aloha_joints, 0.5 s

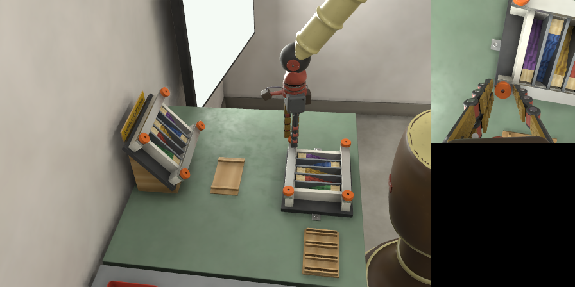R joints 4 5 38 103 0 34 162, 504 -33 83, 0 0 -100, -23 97 0, 37. Torso joints 179. Base. Camera 451 1081 1022, 20 -73 -65, -98 -19 -8
[0.073, 0.087, 0.659, 1.791, 0.004, 0.600, 2.831, 0.28, 0.179, 0.000, 0.000, 0.000]

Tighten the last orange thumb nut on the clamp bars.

[0.075, 0.087, 0.662, 1.792, 0.006, 0.598, 1.714, 0.28, 0.179, 0.000, 0.000, 0.000]
